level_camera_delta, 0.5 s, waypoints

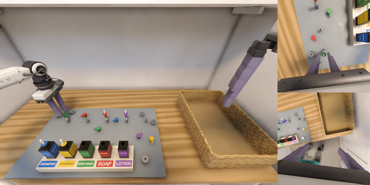R 277 170 169, 0 100 0, 94 0 -34, 128. L -436 452 422, 0 100 0, 0 0 -100, 32. Base. Head 20 37. Camera 562, 0 60 80, 100 0 0

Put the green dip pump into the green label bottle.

R500500500 L500505500500500501468 B500500500
